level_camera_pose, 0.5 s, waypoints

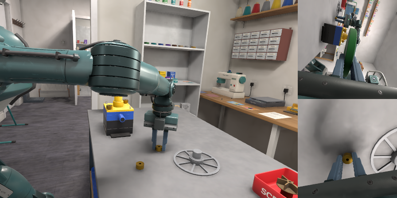R 55 304 591, 0 100 -1, 97 0 -23, 24. L -222 182 1037, 34 -1 -94, 1 -100 1, 16. Base. Camera 323, 1 22 97, 100 -6 0
R514576398500600499597500477024 L444545509534499406501400501016 B500500500

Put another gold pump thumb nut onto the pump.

R509563404499600499591501542000 L444545509534499406501400501014
